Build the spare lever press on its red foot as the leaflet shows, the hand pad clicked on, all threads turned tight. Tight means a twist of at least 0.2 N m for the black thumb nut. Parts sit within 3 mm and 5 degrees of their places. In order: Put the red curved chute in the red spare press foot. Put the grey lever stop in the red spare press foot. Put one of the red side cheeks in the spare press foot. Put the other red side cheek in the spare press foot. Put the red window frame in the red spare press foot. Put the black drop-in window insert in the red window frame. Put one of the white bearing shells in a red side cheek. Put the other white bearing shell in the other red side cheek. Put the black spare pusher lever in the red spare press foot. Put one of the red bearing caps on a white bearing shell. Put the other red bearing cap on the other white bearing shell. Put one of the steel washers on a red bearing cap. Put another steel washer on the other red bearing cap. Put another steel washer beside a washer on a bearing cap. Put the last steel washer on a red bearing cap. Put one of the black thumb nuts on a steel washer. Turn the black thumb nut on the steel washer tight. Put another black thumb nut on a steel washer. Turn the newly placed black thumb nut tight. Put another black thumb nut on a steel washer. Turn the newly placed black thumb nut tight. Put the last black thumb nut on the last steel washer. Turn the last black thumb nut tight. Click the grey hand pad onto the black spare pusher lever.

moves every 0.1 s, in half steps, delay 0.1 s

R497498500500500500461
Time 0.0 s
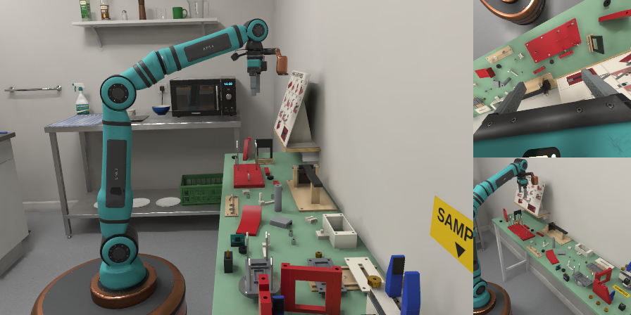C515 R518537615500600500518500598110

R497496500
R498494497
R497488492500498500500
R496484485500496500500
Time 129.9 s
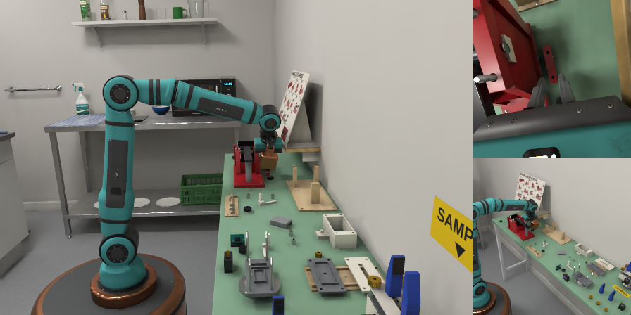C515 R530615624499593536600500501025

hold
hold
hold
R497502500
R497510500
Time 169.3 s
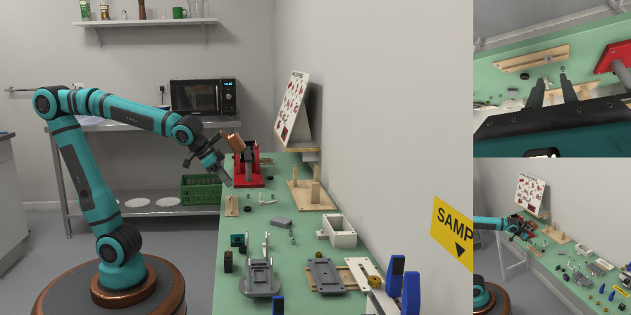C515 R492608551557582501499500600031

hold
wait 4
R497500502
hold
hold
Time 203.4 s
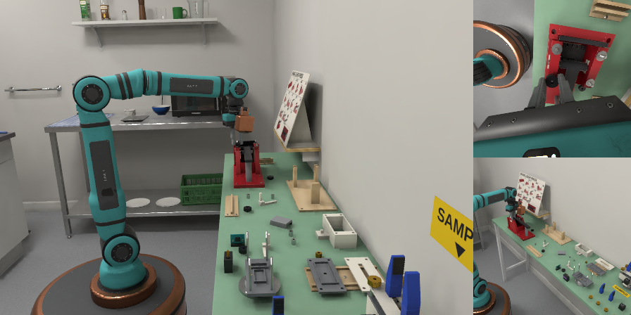C515 R499590630500600500596500527024

R498498497500644500500
R498498497500644500500
R498498497500638500500
R498498497500600500500
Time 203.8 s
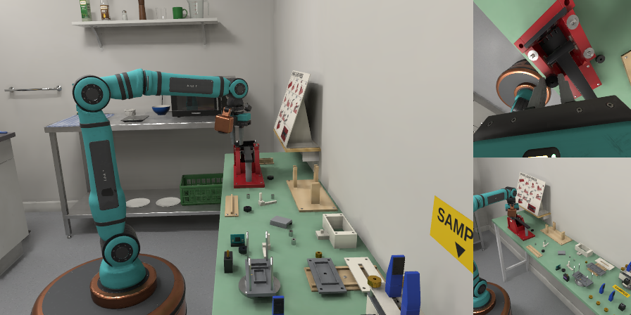C515 R499591630500600500582500443024

R498498497500558500500
hold
hold
hold
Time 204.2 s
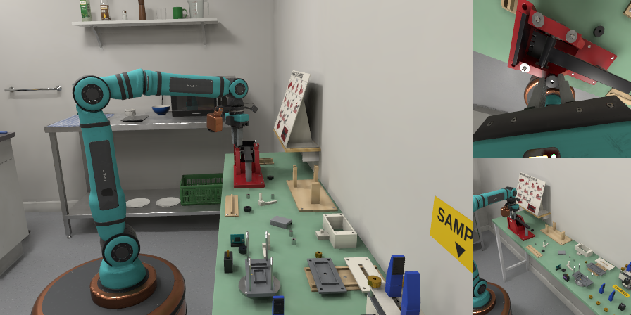C515 R499591630500600500558500419024

hold
R498498497500456500510
R498498497500412500508
R499498498500376500500
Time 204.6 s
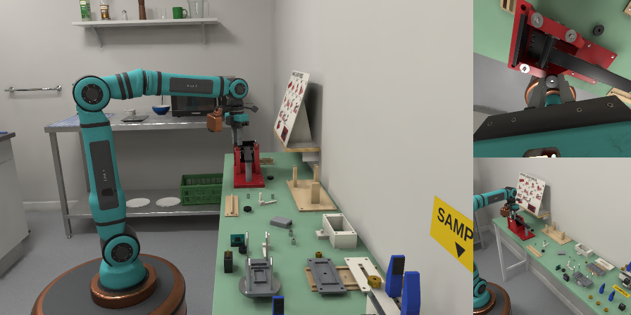C515 R499591630500600500560500420027

R497496500500362500500
R497496500500358500500
R497496500500356500500
R497498500499356498500
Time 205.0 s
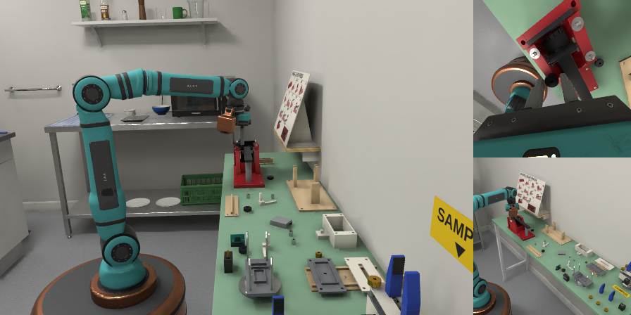C515 R499590629500600500599500487032

R499498498499356498500
R497498500499356498500
R499498498500356500500
R497498500500356500500
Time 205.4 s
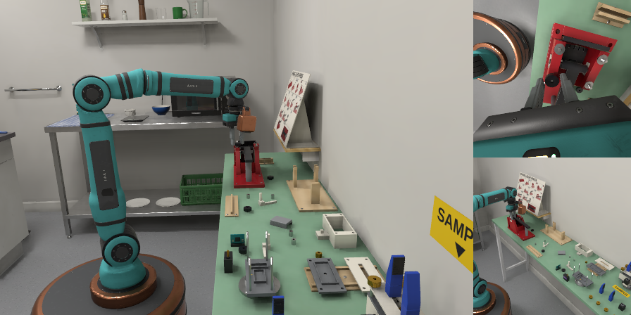C515 R499590629500600500585500553032

R499496498500356500500
R496496498500356500500
R496496498500356500500
R496498498502356499500
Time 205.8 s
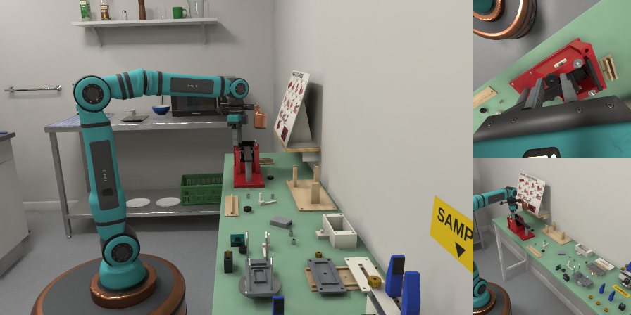C515 R499590630500600500523500597032

R499498498502356499500
R499498498502356499500
R499498498500356500500
R499498498500354500500
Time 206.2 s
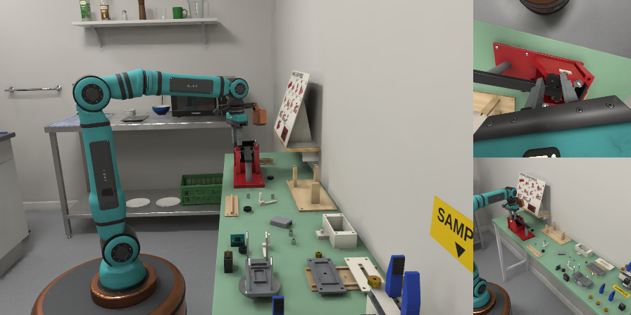C515 R499590629500600500447500585032

R497496500500354500500
R497496500500356500500
R497496500500356500500
R499498498500356500500
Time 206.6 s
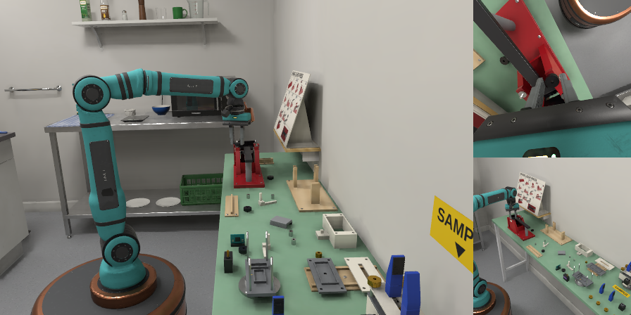C515 R499590630500600500403500522032

R499498498500356500500
R499498498498356501500
R499498498498356501500
R499498498498356501500
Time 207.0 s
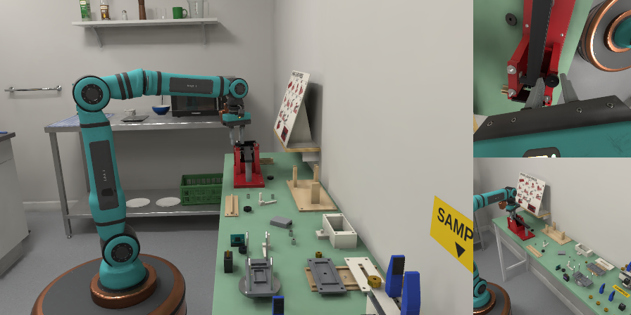C515 R499590629500600500421500439032

R497498500500362500500
R497496500500400500500
R497496500500442500500
hold
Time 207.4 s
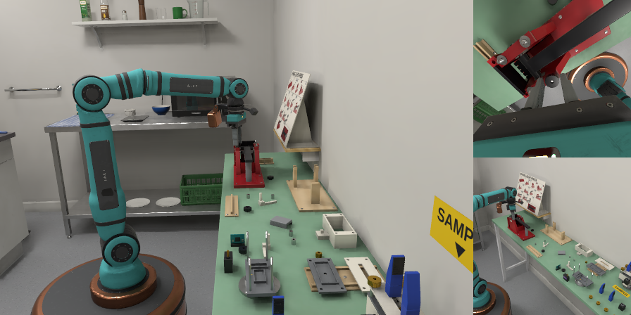C515 R499590629500600500477500403032

hold
hold
hold
R498498497500544500468
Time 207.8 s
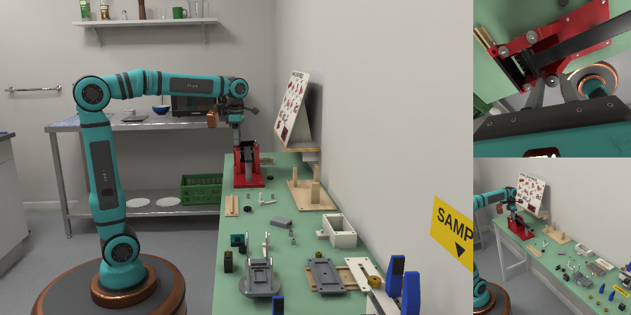C515 R499590630500600500483500401032

R498498497500588500500
R498498497500624500500
R499498498500638500500
R499498498500642500500
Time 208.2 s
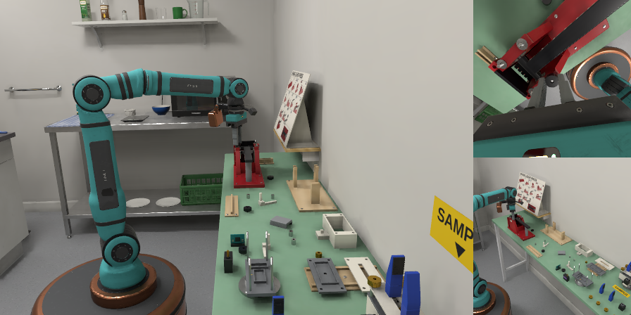C515 R499590630500600500450500413024

R497498500500644500500
R497498500502644499500
R497498500502644499500
R499498498502644499500
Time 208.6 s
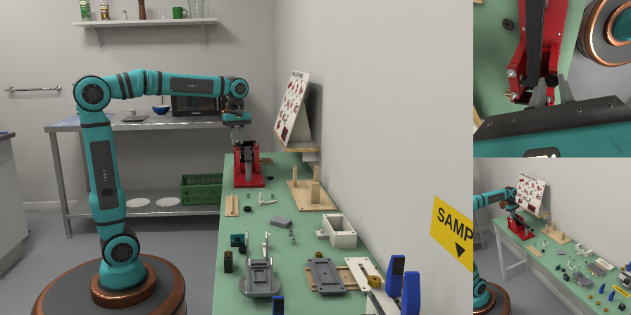C515 R499590629500600500404499473024

R499498498500644500500
R499498498500644500500
R499498498500644500500
R499498498499644498500
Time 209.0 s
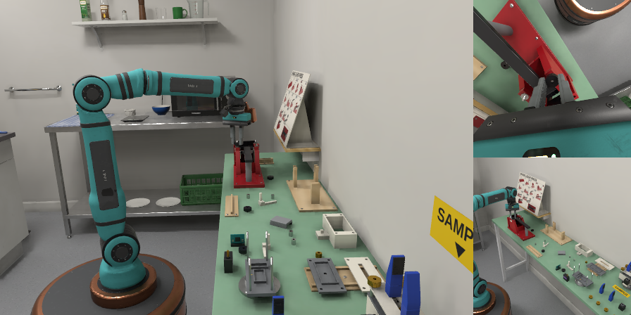C515 R499590629499600500418499557024

R499498498499644498500
R499498498499644498500
R499498498499646498500
R499498498499646498500
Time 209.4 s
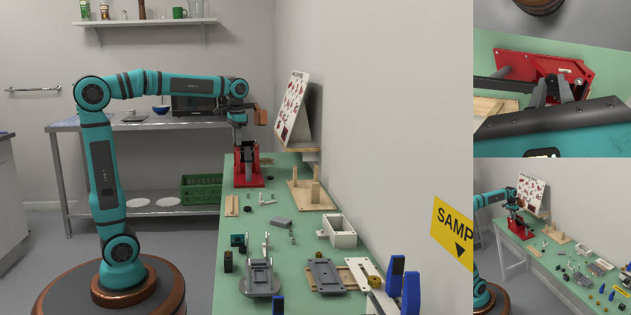C515 R499590630499600501473499596023

R499498498499644498500
R499498498499644498500
R499498498500644500500
R499498498500644500500
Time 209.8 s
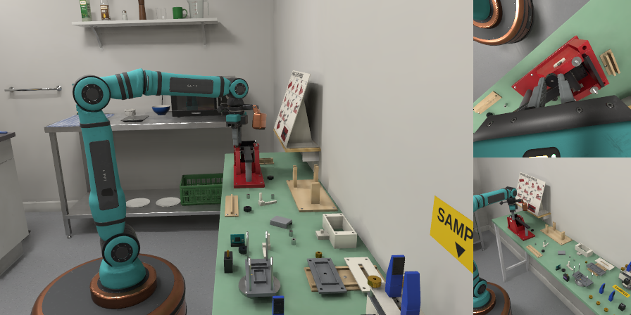C515 R499590630500600500557500582023

R499498498500644500500
R499498498500644500500
R499498498500644500500
R499498498500644500500
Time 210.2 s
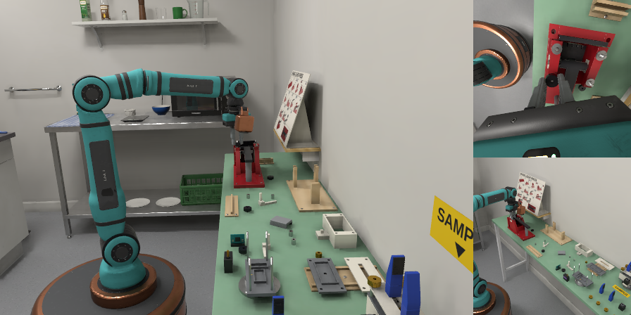C515 R499590630500600500596500527023

R499498498500646500500
R499498498500646500500
R499498498500638500500
R499498498500600500500
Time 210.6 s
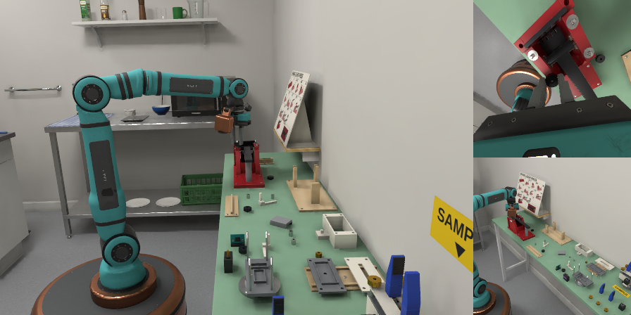C515 R499590630500600500582500442023

R499498498500558500500
hold
hold
hold
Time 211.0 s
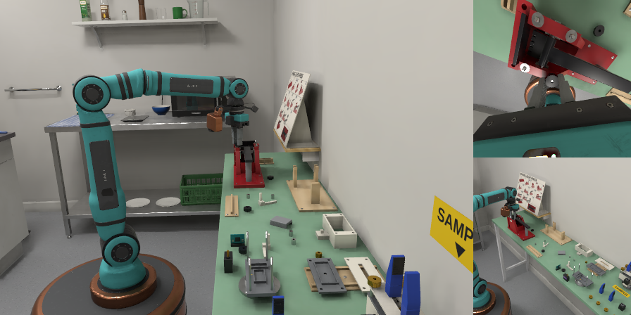C515 R499590630500600500558500418023

hold
R499498498500456500510
R499498498500412500509
R499498498500376500500
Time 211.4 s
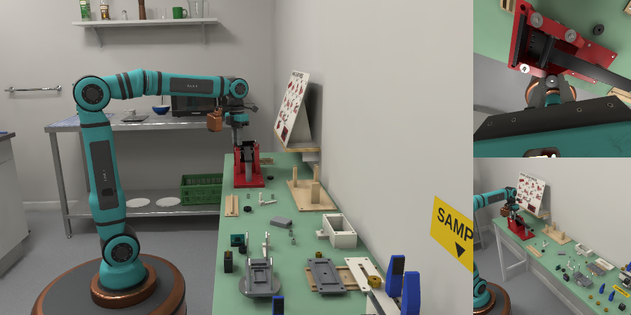C515 R499590630500600500560500420027

R496498498500362500500
R496496498500358500500
R496496498500356500500
R497496500499356498500
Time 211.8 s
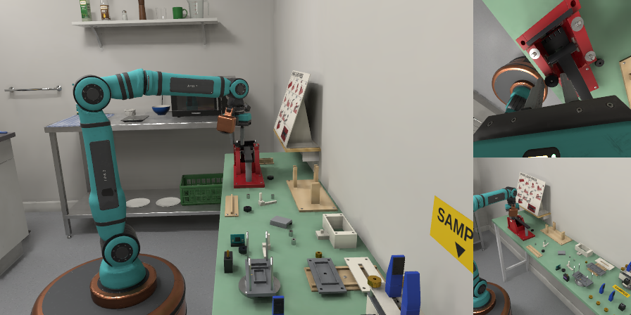C515 R499591629499600500597501477032

R497498500499356498500
R497498500502356499500
R499498498500356500500
R499498498500356500500
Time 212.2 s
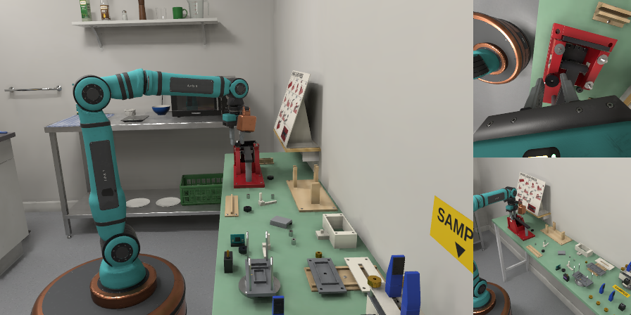C515 R499590630500600500585500553032

R499498498500356500500
R497498500502356499500
R496496498502356499500
R496496498502356499500
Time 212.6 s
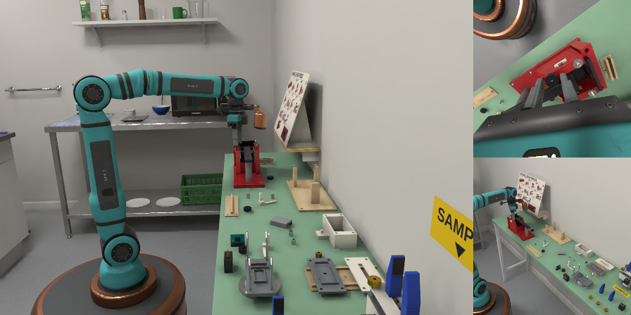C515 R499591630500600500513500599032

R499496498500354500500
R499498498500354500500
R499498498500356500500
R497498500500356500500
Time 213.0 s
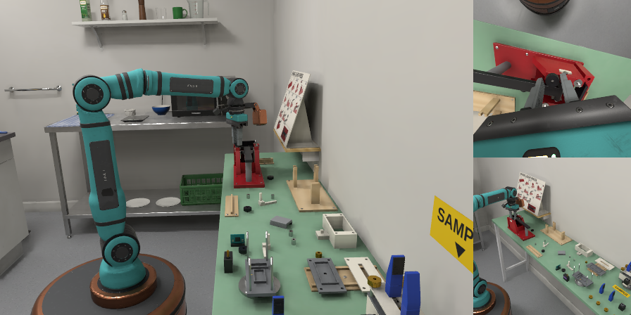C515 R499590629500600500447500585032

R497496500500356500500
R499498498500356500500
R499498498500356500500
R499498498500356500500
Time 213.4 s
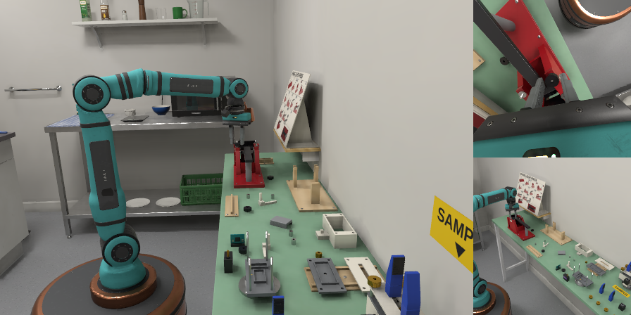C515 R499590630500600500403500523032

R497498500500362500500
R497498500500400500500
R499498498500442500500
hold
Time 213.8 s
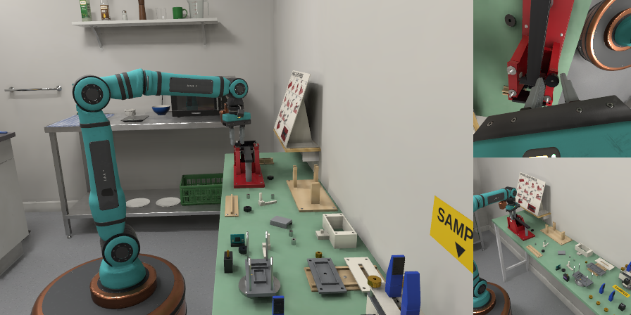C515 R499590630501600500412500452032

hold
hold
R496496498
R496496498500508500468
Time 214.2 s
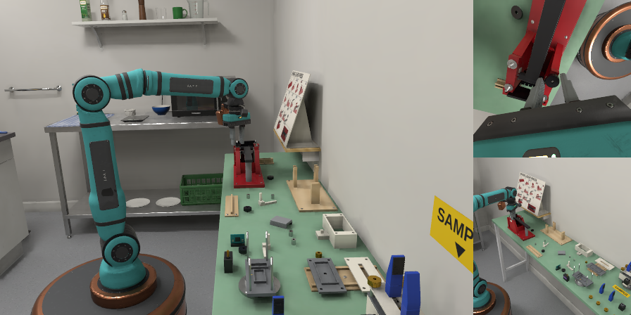C515 R499590629500600500418500443032

R496496498500542500500
R497498500500584500500
R497498500500616500500
R497498500501632502500
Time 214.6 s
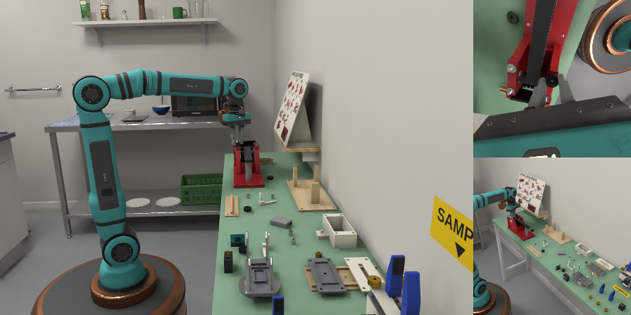C515 R499590629500600500409500458024

R497498500500638500500
R497498500502640499500
R499498498502642499500
R499498498502642499500
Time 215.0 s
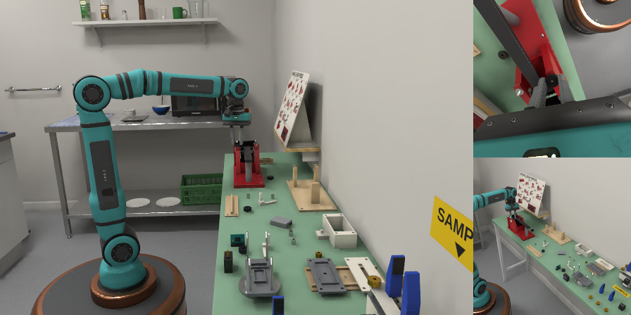C515 R499590629499600500408500538023

R499498498500640500500
R499498498500640500500
R499498498500640500500
R499498498499642498500
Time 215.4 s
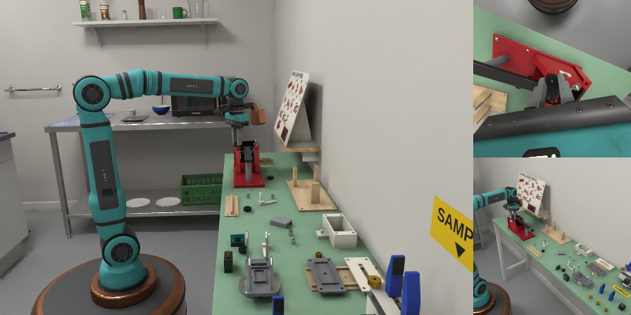C515 R499590629499600500451499587023

R499498498499642498500
R499498498499642498500
R499498498499640498500
R499498498499640498500
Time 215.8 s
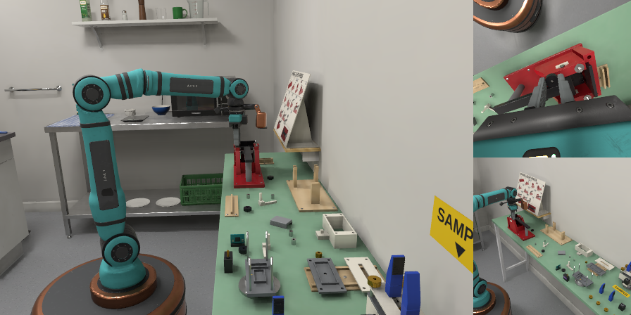C515 R499591630500600500526500597023

R499498498500640500500
R499498498500634500500
R499498498500600500500
hold
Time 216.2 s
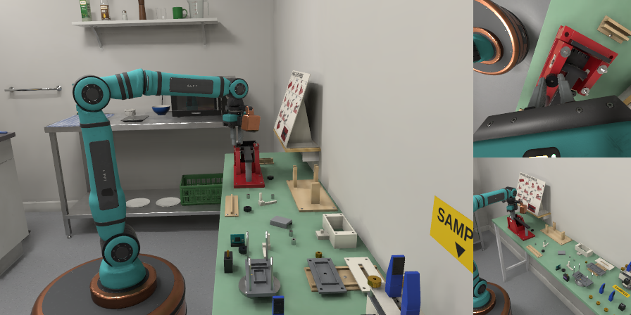C515 R499591630500600500589500546023

hold
hold
hold
hold
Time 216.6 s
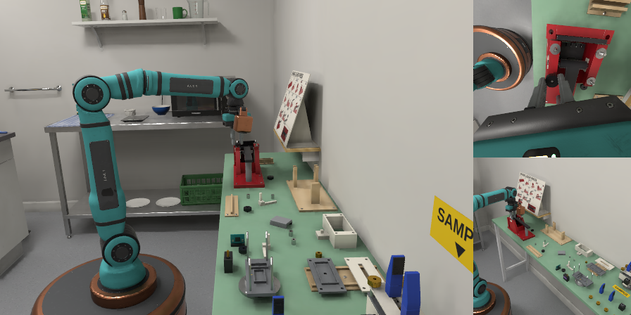C515 R499591630500600500595500531023

R498498497500504500510
R498498497500504500509
hold
hold
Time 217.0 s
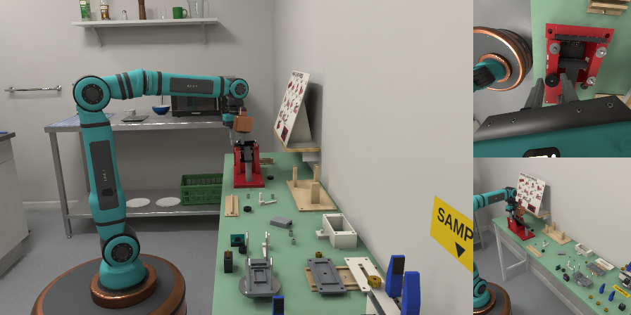C515 R499591629500600500595500530032

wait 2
R499494498
R499492498
R502484496
R507476492500502500500
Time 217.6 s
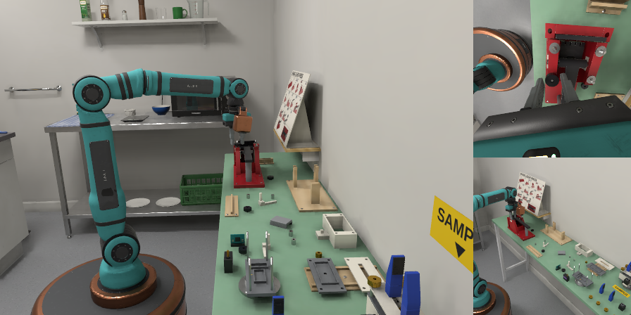C515 R499590629500600500596500529032

R522470483499506498500
R538470471499510498500
R565484453500518497500
R587500439500524497500
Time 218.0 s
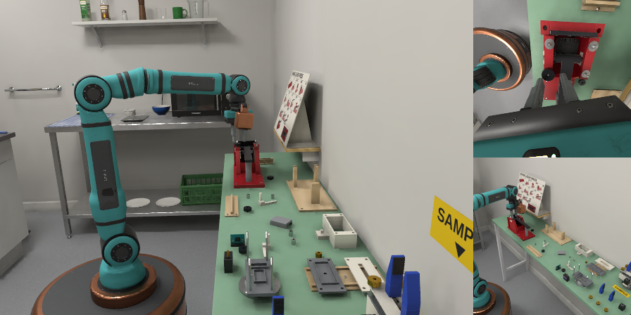C515 R503586627500600500597500526032

R605524427500528497500
R612544422500530497500
R606562424500530497500
R595576433500526497500
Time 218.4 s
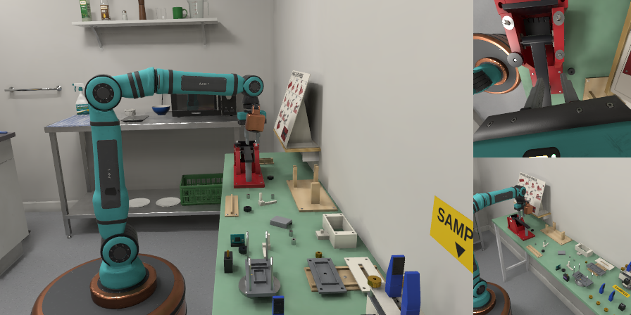C515 R517589618501600500599499514032

R571582448500520497500
R546584465499514498500
R524572479
R510556490
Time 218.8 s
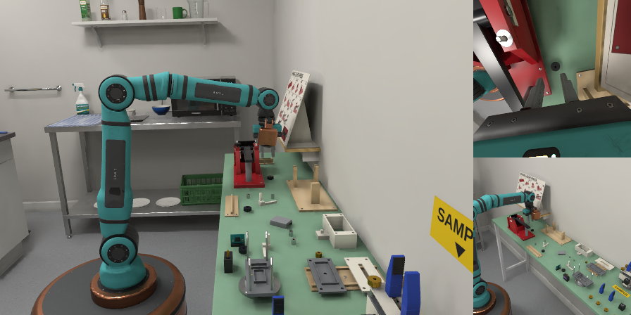C515 R531603608502600501600498501032

R502534496
R499520498
hold
hold
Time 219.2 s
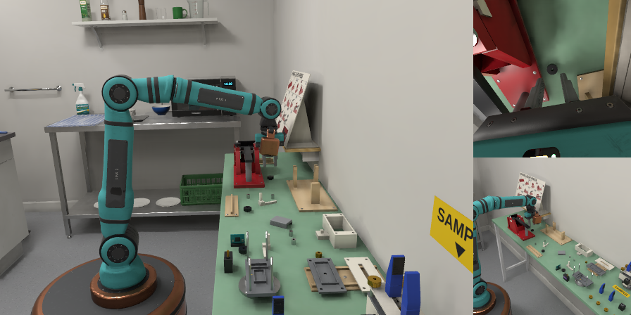C515 R531609608502600500600498500032

hold
hold
R498508501
R498522501
R501546502
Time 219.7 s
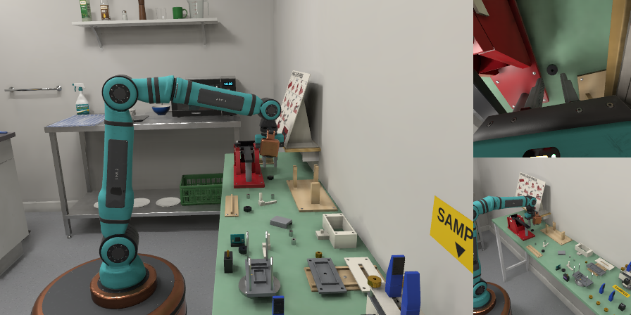C515 R532610608502600500600498500032

R501562502
R500562500
R497548500
R497528500
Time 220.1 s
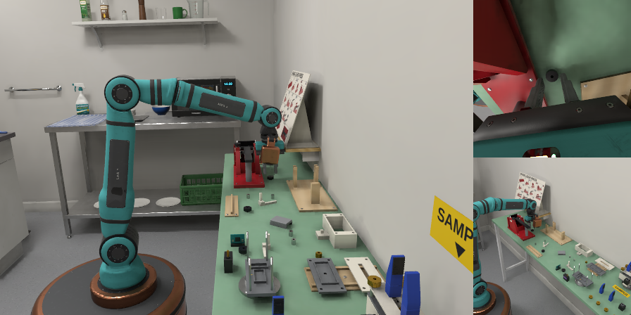C515 R532618608502600500600498500032

hold
hold
hold
hold
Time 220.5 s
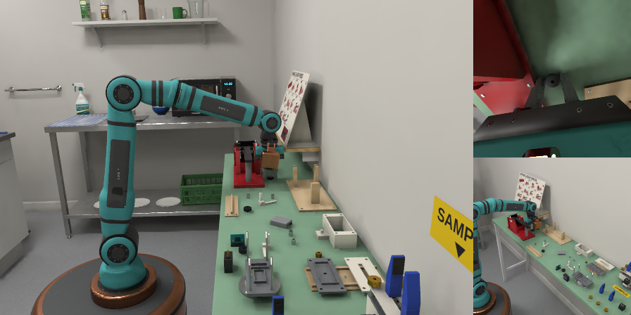C515 R532622608502600500600498500032

R499498498502500499468
hold
hold
hold
hold
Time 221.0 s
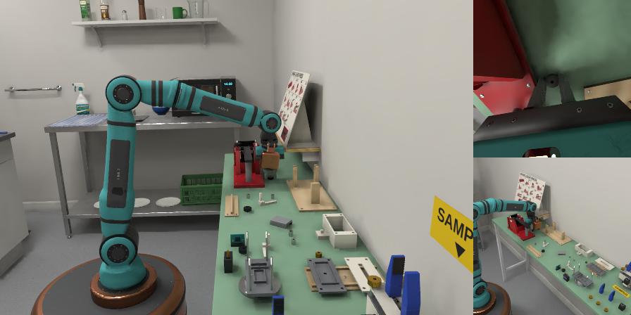C515 R532622608503600501600497500025

hold
R497494500
R497490500
R497478500
R497462500
R494436499499498498500
R490412503500494500500
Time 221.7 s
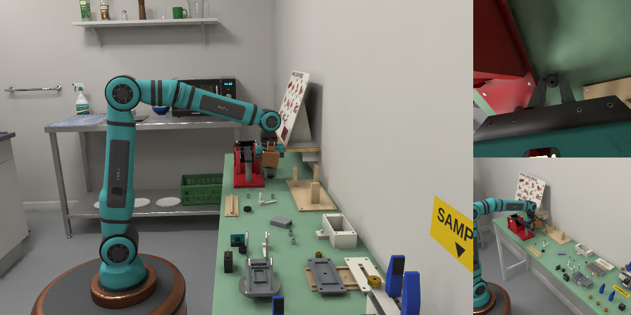C515 R532619608503600501600497500025

R476388511498482501500
R460376520498470501500
R441378532498450501500
R429392539498434501500
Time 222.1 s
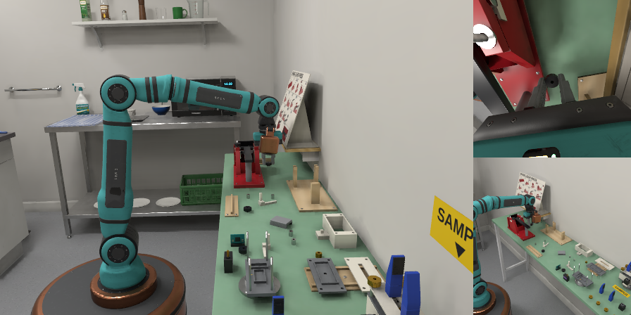C515 R529605610502600500600498507025

R429414542498418501500
R436436538498408501500
R451454532498402501500
R465466524498400501500
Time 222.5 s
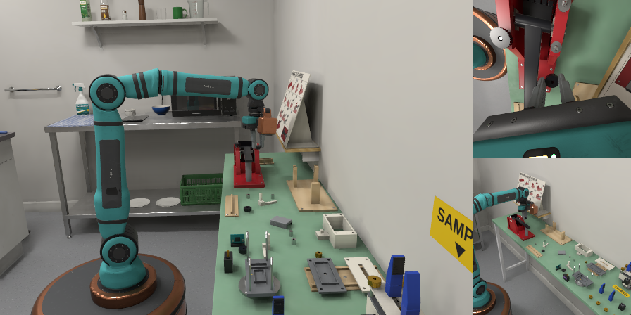C515 R518589617502600500586498552025

R477474520500400500500
R485478517500400500500
R491480512500400500500
R496484511497400500500
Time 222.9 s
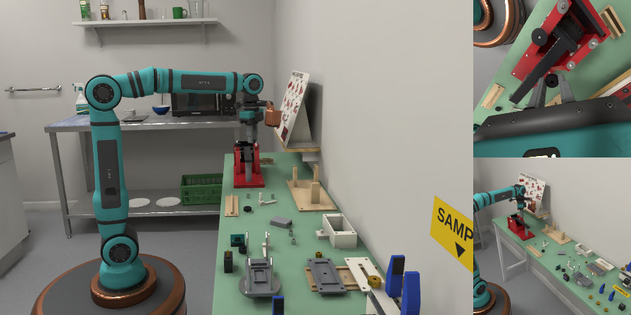C515 R515585620502600500546499589025

R499486508497400500500
R500488510498400501500
R502488509498400501500
R503488508500400500500
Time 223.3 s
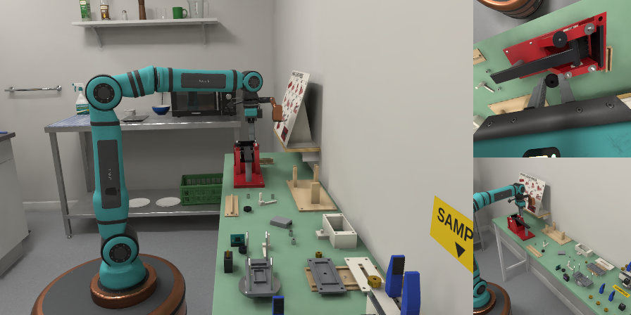C515 R515583622501600500493500600025

R502488506500400500500
R502488506500400500500
R502488506498400501500
R503488508498400501500
